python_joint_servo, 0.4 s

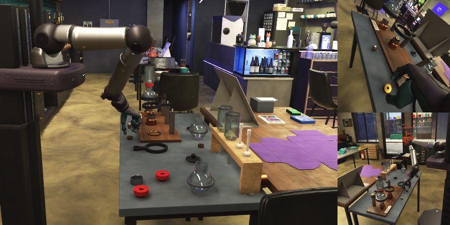R joints 7 88 39 121 8 -48 -70, 319 263 45, 0 0 -100, 62 78 0, 40, tips 15 19 124, 24 74 125, 6 74 125, -10 40 66, -21 39 59. Torso joints 825. Base. Camera 597 -1229 544, -6 96 -26, 100 7 3
arm.servo_j([0.118, 1.532, 0.675, 2.115, 0.147, -0.840, -1.222])
arm.gripper.move(0.040)
arm.move_thumb(0.015, 0.019, 0.124)
arm.move_index(0.024, 0.074, 0.125)
arm.move_middle(0.006, 0.074, 0.125)
arm.move_ring(-0.010, 0.040, 0.066)
arm.move_little(-0.021, 0.039, 0.059)
torso.move(0.825)
base.move(0.000, 0.000, 0.000)

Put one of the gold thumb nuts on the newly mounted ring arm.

arm.servo_j([0.114, 1.570, 0.658, 2.083, 0.119, -0.841, -1.217])
arm.gripper.move(0.039)
arm.move_middle(0.007, 0.074, 0.125)
arm.move_little(-0.021, 0.040, 0.059)
